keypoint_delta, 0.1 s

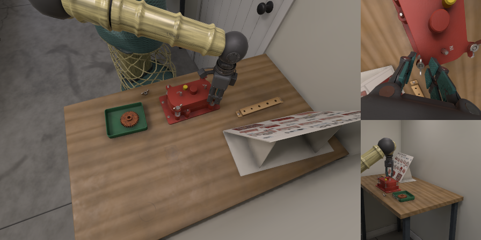R 161 569 415, 0 100 0, 28 0 96, 34. Base. Camera 672, 3 88 46, 100 -4 0

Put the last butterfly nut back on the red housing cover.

R500490499 B500500500
